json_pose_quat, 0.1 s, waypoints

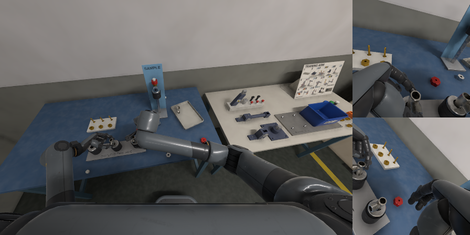R 455 174 160, 0 0 -100, 82 57 1, 69, tips 17 4 124, 27 90 124, 6 89 124, -13 40 66. L 420 367 95, 11 -74 -66, -94 -29 17, 18, tips 16 -22 123, 25 -68 125, 6 -45 63, -14 -43 56. Base. Head 0 52. Camera 125 0 696, 62 0 -79, 0 -100 0
{"right": {"position": [0.455, 0.174, 0.160], "rotation": [0.000, 0.465, 0.885, 0.003], "gripper": 0.069, "thumb": [0.017, 0.004, 0.124], "index": [0.027, 0.090, 0.124], "middle": [0.006, 0.089, 0.124], "ring": [-0.013, 0.040, 0.066]}, "left": {"position": [0.420, 0.367, 0.095], "rotation": [0.301, 0.753, -0.514, 0.279], "gripper": 0.018, "thumb": [0.016, -0.022, 0.123], "index": [0.025, -0.068, 0.125], "middle": [0.006, -0.045, 0.063], "ring": [-0.014, -0.043, 0.056]}, "base": [0.000, 0.000, 0.000], "head": [0.000, 0.907]}

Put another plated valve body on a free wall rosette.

{"right": {"thumb": [0.016, 0.004, 0.124], "index": [0.027, 0.090, 0.125], "middle": [0.006, 0.090, 0.125], "ring": [-0.013, 0.040, 0.067]}, "left": {"position": [0.419, 0.367, 0.092], "rotation": [0.300, 0.753, -0.514, 0.280], "gripper": 0.003, "thumb": [0.020, -0.040, 0.118], "index": [0.024, -0.050, 0.119], "ring": [-0.013, -0.043, 0.056]}, "head": [-0.007, 0.907]}
